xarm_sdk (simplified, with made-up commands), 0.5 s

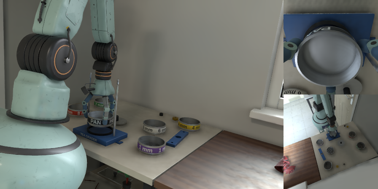R 250 15 826, 0 0 -100, 61 79 0, 92, tips 0 -57 147, 46 27 146, -45 26 146. Base. Camera -576 -576 1168, 87 44 -23, 47 -88 10
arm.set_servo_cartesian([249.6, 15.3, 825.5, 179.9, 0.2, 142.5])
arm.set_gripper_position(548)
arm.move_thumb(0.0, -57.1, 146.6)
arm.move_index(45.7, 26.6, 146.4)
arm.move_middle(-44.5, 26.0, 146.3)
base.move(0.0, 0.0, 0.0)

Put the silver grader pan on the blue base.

arm.set_servo_cartesian([249.6, 15.3, 810.5, 179.8, 0.4, 142.5])
arm.set_gripper_position(461)
arm.move_thumb(0.0, -41.4, 145.5)
arm.move_index(25.8, 14.7, 143.3)
arm.move_middle(-25.9, 15.1, 143.4)
base.move(-0.1, 0.0, 0.0)
